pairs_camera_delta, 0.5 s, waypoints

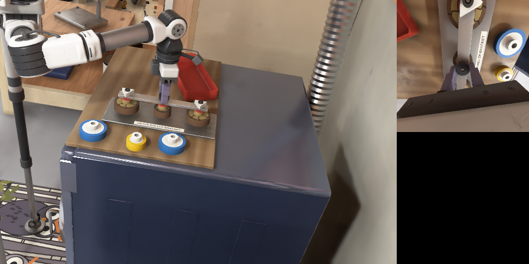R -103 -108 1267, -15 80 59, 21 61 -77, 29. Base. Camera 773, 15 -79 -59

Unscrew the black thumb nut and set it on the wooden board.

position x=+3 y=+0 z=+0 rotation rx=+9.5 ry=-51.8 rz=-38.4 grip=-29 | base forward=+0 left=+0 turn_left=+0.0
